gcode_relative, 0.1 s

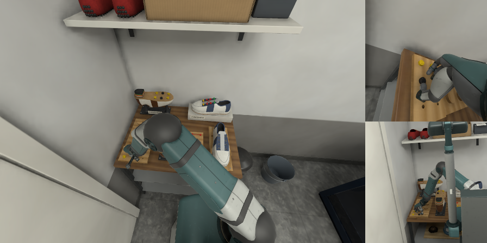R 370 513 20, 0 -1 -100, 53 85 -1, 18, tips 17 24 106, 17 70 108, 7 44 74. Base. Head 5 50. Camera 17 180 813, 64 6 -77, 9 -100 0

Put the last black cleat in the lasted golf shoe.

G91 G1 X0.1 Y0.0 Z-4.3
